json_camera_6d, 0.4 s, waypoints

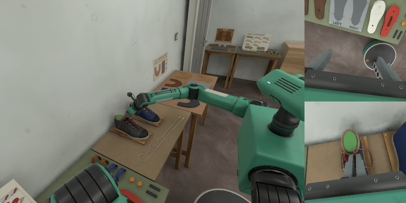R -173 97 1089, -56 51 66, 46 -47 75, 6. L -92 316 342, 2 84 54, 40 -50 76, 110. Base. Camera 817, -2 -84 -54
{"right": {"position": [-0.173, 0.097, 1.089], "rotation": [-0.692, -0.721, -0.034, 0.456, -0.473, 0.754], "gripper": 0.006}, "left": {"position": [-0.092, 0.316, 0.342], "rotation": [-0.914, -0.204, 0.350, 0.405, -0.504, 0.763], "gripper": 0.110}, "base": [0.000, 0.000, 0.000]}

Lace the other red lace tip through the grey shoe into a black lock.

{"right": {"position": [-0.173, 0.112, 1.100], "rotation": [-0.706, -0.708, -0.013, 0.463, -0.475, 0.749], "gripper": 0.000}, "left": {"position": [-0.093, 0.315, 0.344], "rotation": [-0.914, -0.204, 0.351, 0.405, -0.503, 0.763], "gripper": 0.110}, "base": [0.000, 0.000, 0.000]}
